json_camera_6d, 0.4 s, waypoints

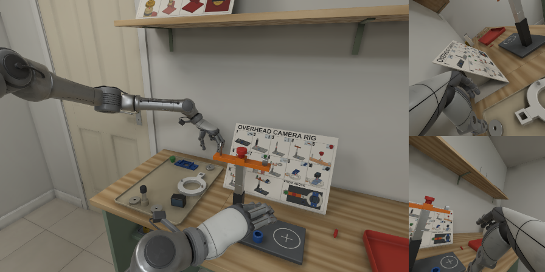R 94 208 539, 49 39 78, 75 -64 -16, 104, tips 9 -10 133, 25 112 135, 6 113 135, -11 113 131. L 33 61 1125, 9 91 41, -94 -5 33, 60, tips 12 -13 134, 26 -89 136, 7 -89 136, -11 -43 71. Base. Camera 624, -1 -92 -38
{"right": {"position": [0.094, 0.208, 0.539], "rotation": [-0.435, -0.664, 0.608, 0.755, -0.637, -0.157], "gripper": 0.104, "thumb": [0.009, -0.010, 0.133], "index": [0.025, 0.112, 0.135], "middle": [0.006, 0.113, 0.135], "ring": [-0.011, 0.113, 0.131]}, "left": {"position": [0.033, 0.061, 1.125], "rotation": [-0.325, 0.416, -0.849, -0.941, -0.053, 0.334], "gripper": 0.060, "thumb": [0.012, -0.013, 0.134], "index": [0.026, -0.089, 0.136], "middle": [0.007, -0.089, 0.136], "ring": [-0.011, -0.043, 0.071]}, "base": [0.000, 0.000, 0.000]}

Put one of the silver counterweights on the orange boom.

{"right": {"position": [0.093, 0.208, 0.539], "rotation": [-0.435, -0.665, 0.608, 0.755, -0.637, -0.157], "gripper": 0.104, "thumb": [0.009, -0.010, 0.133], "index": [0.025, 0.112, 0.135], "middle": [0.007, 0.113, 0.135], "ring": [-0.011, 0.113, 0.131]}, "left": {"position": [0.029, 0.120, 1.179], "rotation": [-0.144, 0.381, -0.913, -0.990, -0.050, 0.135], "gripper": 0.060, "thumb": [0.013, -0.012, 0.134], "index": [0.026, -0.089, 0.136], "middle": [0.007, -0.089, 0.136], "ring": [-0.011, -0.043, 0.071]}, "base": [0.000, 0.000, -0.001]}
